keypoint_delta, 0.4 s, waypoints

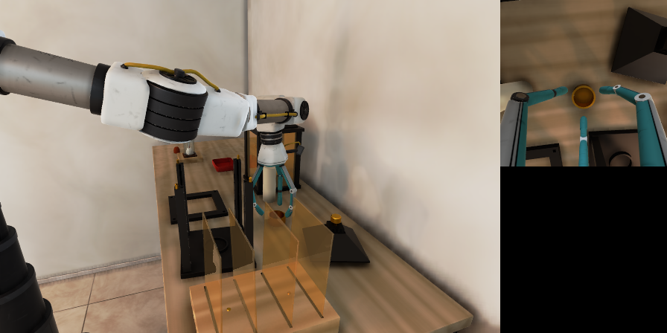R 73 425 769, 8 100 -3, -32 -1 -95, 74, tips 0 -44 199, 37 21 199, -37 21 199. Camera 1250, 0 35 94, 100 1 0

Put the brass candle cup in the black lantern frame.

R509522496486499511483501502t500500500i500500500m500500500
